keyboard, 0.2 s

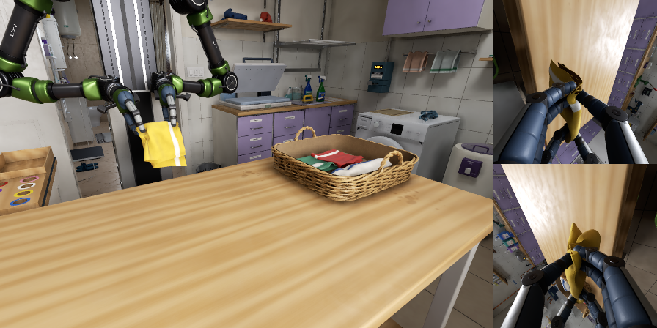R -336 193 802, 54 72 -44, -36 67 65, 0, tips 0 -8 146, 12 6 147, -12 7 148. L -249 185 856, 27 74 -62, 36 -67 -65, 0, tips 0 8 146, 12 -6 148, -12 -7 148. Base. Camera 1263, 0 36 93, 100 0 0

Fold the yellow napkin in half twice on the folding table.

R> a10 f8 w16 l1 L> a10 f6 w16 i1 l1
